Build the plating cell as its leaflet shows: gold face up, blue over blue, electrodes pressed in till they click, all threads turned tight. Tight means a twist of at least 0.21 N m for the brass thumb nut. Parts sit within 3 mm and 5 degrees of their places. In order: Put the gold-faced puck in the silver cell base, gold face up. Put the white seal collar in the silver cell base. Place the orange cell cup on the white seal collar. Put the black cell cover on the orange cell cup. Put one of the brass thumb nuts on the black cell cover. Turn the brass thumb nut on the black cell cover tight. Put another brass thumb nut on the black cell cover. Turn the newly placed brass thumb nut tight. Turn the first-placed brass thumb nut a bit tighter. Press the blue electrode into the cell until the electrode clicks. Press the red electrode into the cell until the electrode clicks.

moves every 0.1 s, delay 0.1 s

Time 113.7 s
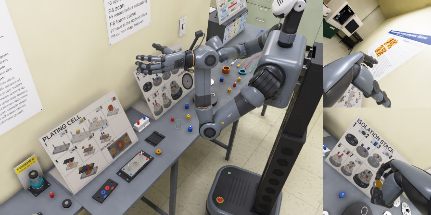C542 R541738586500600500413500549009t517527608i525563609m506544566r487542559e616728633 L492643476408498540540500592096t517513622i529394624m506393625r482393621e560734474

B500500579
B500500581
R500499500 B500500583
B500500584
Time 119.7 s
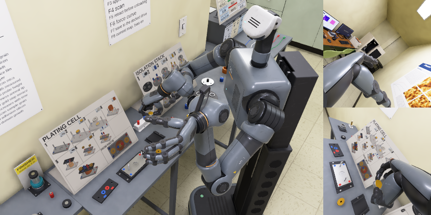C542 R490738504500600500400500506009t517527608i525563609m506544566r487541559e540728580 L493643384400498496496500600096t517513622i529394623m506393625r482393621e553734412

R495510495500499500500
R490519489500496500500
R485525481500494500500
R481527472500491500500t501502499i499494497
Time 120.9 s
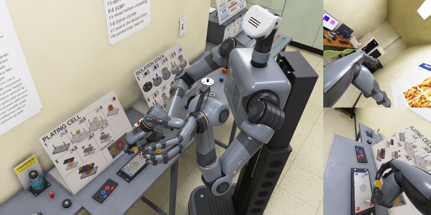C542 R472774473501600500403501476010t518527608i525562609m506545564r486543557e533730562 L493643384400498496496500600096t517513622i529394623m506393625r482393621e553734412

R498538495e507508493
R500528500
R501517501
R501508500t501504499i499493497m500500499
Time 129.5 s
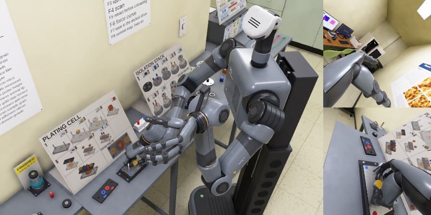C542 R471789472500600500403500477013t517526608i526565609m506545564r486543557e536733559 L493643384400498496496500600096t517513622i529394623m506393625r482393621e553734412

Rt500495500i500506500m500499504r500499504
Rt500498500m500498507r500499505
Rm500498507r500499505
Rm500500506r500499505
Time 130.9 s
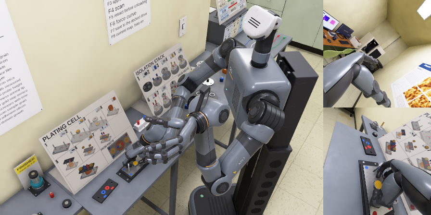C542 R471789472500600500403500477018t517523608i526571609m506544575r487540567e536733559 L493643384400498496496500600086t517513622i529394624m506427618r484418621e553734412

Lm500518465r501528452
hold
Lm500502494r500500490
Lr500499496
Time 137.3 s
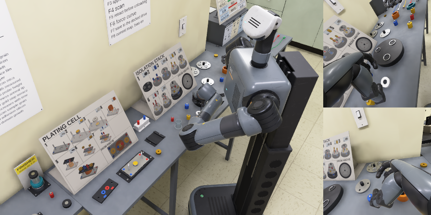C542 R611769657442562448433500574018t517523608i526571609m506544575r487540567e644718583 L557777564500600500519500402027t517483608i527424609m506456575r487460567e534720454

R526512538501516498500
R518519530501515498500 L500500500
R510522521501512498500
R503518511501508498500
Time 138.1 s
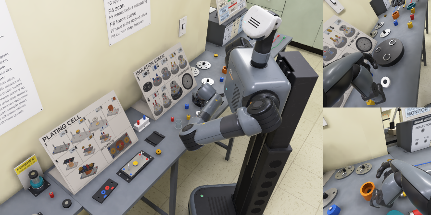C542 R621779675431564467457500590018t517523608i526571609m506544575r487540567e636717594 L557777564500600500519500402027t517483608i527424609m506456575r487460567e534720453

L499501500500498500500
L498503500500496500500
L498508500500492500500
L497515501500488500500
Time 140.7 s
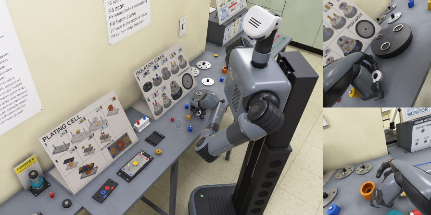C542 R621779675431564467457500590018t517523608i526571609m506544575r487540567e636717594 L556793564500600500543500410016t517477607i526432608m506456572r487460564e551737453

L494480493500497500500i499507498m500500497r500500497
L488472486500495500500t500497499i499505498m500500497r500500497
L481470476500494500500t500498499i500504499m500500497r500500497
L475471469500494500500i500505498m500500497
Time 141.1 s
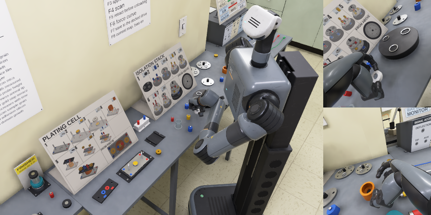C542 R621779675431564467457500590018t517523608i526571609m506544575r487540567e636717594 L551782558500600500549500413016t517476608i526432609m506456568r487460560e548736446

L472473465500495500500t501497499m500500497r500499498e486490467
L472476464499497500500t501496499i500506498m500500497
L471479462499499500500i500507497m500499498r500499499
L471481461r500499499
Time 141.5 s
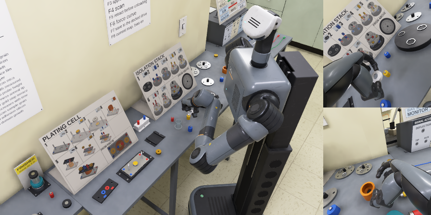C542 R621779675431564467457500590018t517523608i526571609m506544575r487540567e636717594 L538771542500600500554500416016t517476608i526433609m506456564r487459558e543732431

L471483461500502500500
L470484460499503500500m500500499r500499499
L469487460499504500500
L469491461500505500500e498471460
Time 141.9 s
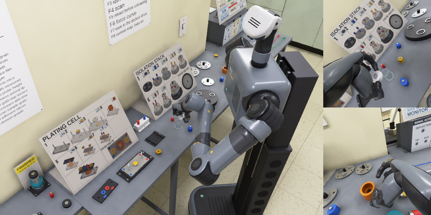C542 R621779675431564467457500590018t517523608i526571609m506544575r487540567e636717594 L525764524500600500550500413016t517476608i526433609m506455563r486457557e541723413

L467494461500506500500i500506498e499469462
L465497462500506500500t501497498i500505498
L464502464500505500500t501498499m500500501
L462507465499504500500t501497499
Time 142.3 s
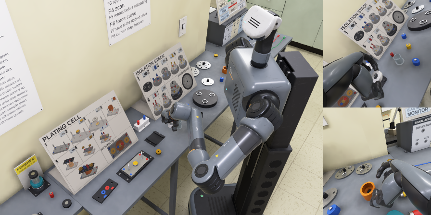C542 R621779675431564467457500590018t517523608i526571609m506544575r487540567e636717594 L510763508500600501542501409016t517476608i526432609m506455563r486457557e542711398

L461510467499503500500t500497499
L460512468t500496499i499506498
L460512468500501500500t500496498
L461512467500501500500m500500499
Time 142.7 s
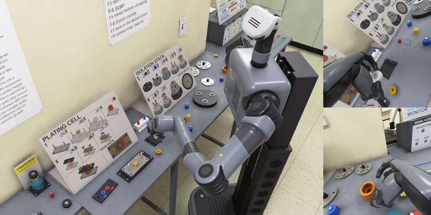C542 R621779675431564467457500590018t517523608i526571609m506544575r487540567e636717594 L493768493500600500539500408016t516476608i526432609m506455564r486457557e542703393

L462511467500501500500i499507497
L463511466500501500500
L463510465500502500500
L467512466499502500500
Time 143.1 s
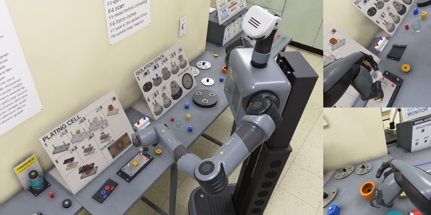C542 R621779675431564467457500590018t517523608i526571609m506544575r487540567e636717594 L476773478500600500537500407016t516476607i526432609m506455563r486457557e541699392

L480521479
L494531493
L500528500500501501500
L501517501
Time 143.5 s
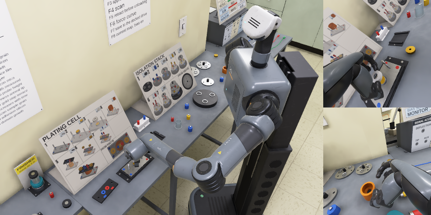C542 R621779675431564467457500590018t517523608i526571609m506544575r487540567e636717594 L471784473500600500535500406016t516476607i526432609m506455563r486457557e540703395

L500508500t502497499i500506498
Lt502499500i500504499m500500501e498497501
Lt501500500m500500502r500500501
Lm500501503r500501502
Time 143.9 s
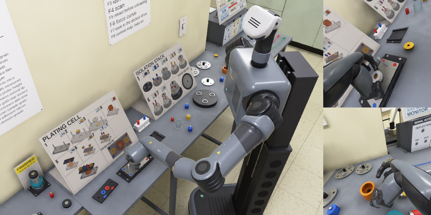C542 R621779675431564467457500590018t517523608i526571609m506544575r487540567e636717594 L471786473499600500535500406017t517476608i526432609m506455564r486457557e540703396

L501500500t500499499
L501499499m500500502r500501502
hold
L500500498
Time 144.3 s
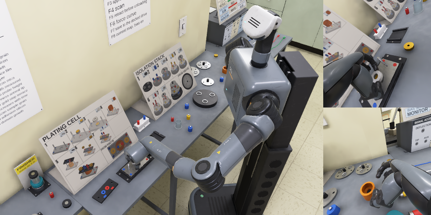C542 R621779675431564467457500590018t517523608i526571609m506544575r487540567e636717594 L471786472499600500535500406016t517477608i526432609m506456567r487459559e540703395

hold
L500503499
L500505500
L500506500
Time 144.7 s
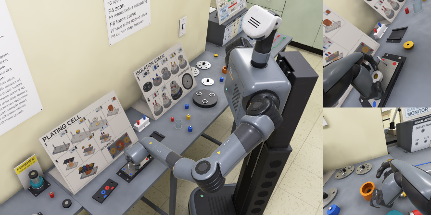C542 R621779675431564467457500590018t517523608i526571609m506544575r487540567e636717594 L471787472499600500535500406017t517477608i526432609m506456567r487459559e540704396

L500505500
L500504500
hold
hold
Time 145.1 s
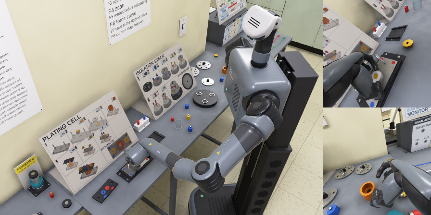C542 R621779675431564467457500590018t517523608i526571609m506544575r487540567e636717594 L471789472499600500535500406017t517477608i526432609m506456567r487459559e540704396

hold
Li500502499
Lt499500500i500501500
Lt500501500i500499500
Lt500502500i500498500
Lt500503500i500498500
Lt500503500i500497500
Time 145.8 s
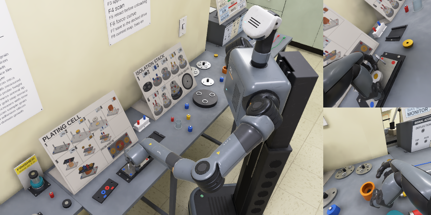C542 R621779675431564467457500590018t517523608i526571609m506544575r487540567e636717594 L471789472499600500535500406019t517478608i526430609m506456567r487459559e540704396

Lt500504500i500495500m500500503r500501503
Lm500501505r500501505
Lm500500505r500501505
Lt501500500m500500505r500500504
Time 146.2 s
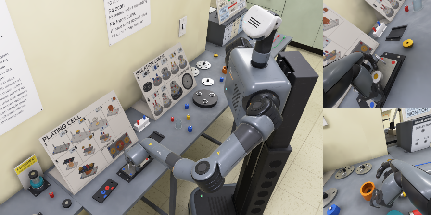C542 R621779675431564467457500590018t517523608i526571609m506544575r487540567e636717594 L471789472499600500535500406025t517482608i526426610m506456571r487460563e540704396

hold
hold
Rt500499501i500501502m500500501 Lr500500501
Rt500494508i500508510m500501512
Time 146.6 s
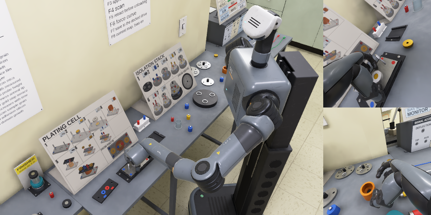C542 R621779675431564467457500590018t517522608i526571610m506544575r487540567e636717594 L471789472499600500535500406025t518482608i527425610m506456574r487460566e540704396

Rt499482514i502521515m500514533
Rt500474513i502528511m500544546
Rt500472506i502522504m500558536
Rm500543516
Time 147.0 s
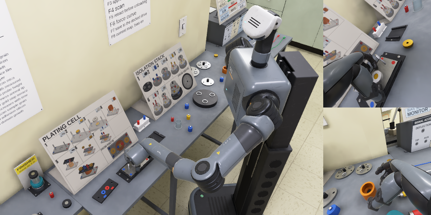C542 R621779675431564467457500590078t517496623i528600625m506581623r487540567e636717594 L471789472499600500535500406025t518482608i527425610m506456574r487460567e540704396

Ri501506499m500525501
Rt500497499m500511499
hold
Rt500510502i499491501m500493500 L500497500t500505501i501496501
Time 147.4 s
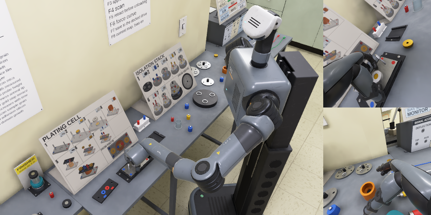C542 R621779675431564467457500590096t517488622i529606623m506607625r487540567e636717594 L471789472499600500535500406025t518482608i527425610m506456574r487460567e540704396

Rt500516502i499489501m500488500 L500492500t500508506i501491507
Rt500516501i499489500m500489500 L500483499
Ri499491500m500489500 L501472499
Rt500502500i500497500m500498500 L497466496500497500500t500502502
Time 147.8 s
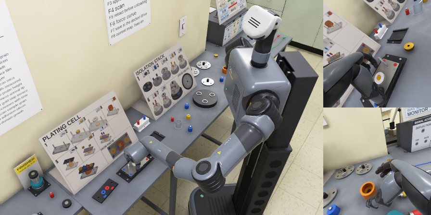C542 R621779675431564467457500590072t517505624i528592625m506593625r487540567e636717594 L471781472499600500535500406038t517490613i527416616m506456574r487460567e541701394

Rt500501500i500498500m500499500 L490467489500492499500
Rm500500499 L482476480500488499500
Rt500506500i500498500m500497500r500500499 L475488472500485500500
Rt500509500i500496500m500495500r500500497 L472497467500483500500
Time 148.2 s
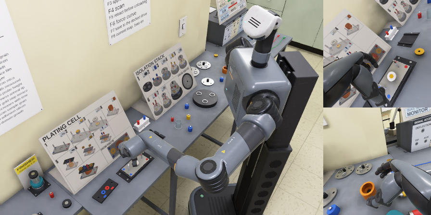C542 R621779675431564467457500590068t517506624i527590625m506591624r487540567e636717594 L464771464500600500551500414039t517491615i527416616m506456574r487460567e542696390

Rt500499500i500498500m500498500r500499500 L470500465500482500500e501497498
Rt500496500m500499500r500500501 L470500466501482500500e499497500
Rr500500502 L471500467500483500500
L471503467500483501500
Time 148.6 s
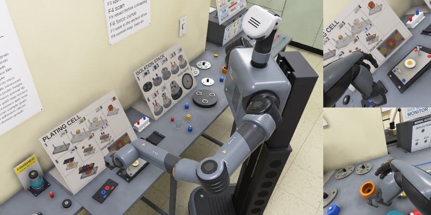C542 R621779675431564467457500590065t517506624i527588625m506589624r487540566e636717594 L451771448501600500572500431039t517491615i527416616m506456574r487460567e542695390

L472508468500483501500
L476515472500483500500
L484524482500485500500
L492526491499488501500
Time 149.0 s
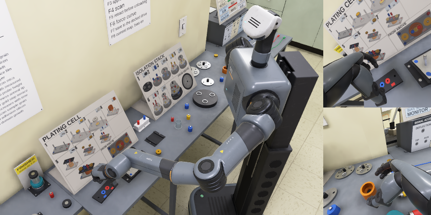C542 R621779675431564467457500590066t517506624i527588625m506589624r487540567e636717594 L441777437501600501587500451039t517491615i527416616m506456574r487460567e540699394

L497519497499492501500
L500511500500496501500
L501505500
hold
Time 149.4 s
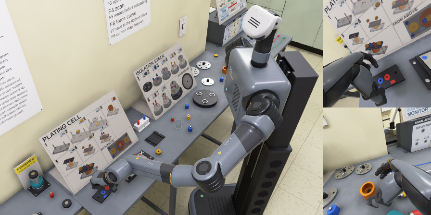C542 R621779675431564467457500590066t517506624i527588625m506589624r487540567e636717594 L440783436500600500591501458039t517491615i527416616m506456574r487460567e540703395

hold
R497502499
R493505498
R487510495 L500500500
R483513492
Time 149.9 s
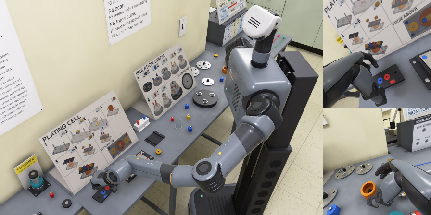C542 R619780674431565467457500590066t517506624i527588625m506589624r487540567e636719591 L440783436499600500591501457039t517491615i527416616m506456574r487460567e540703395

R485513492
R489510495
R494506497
R498503498
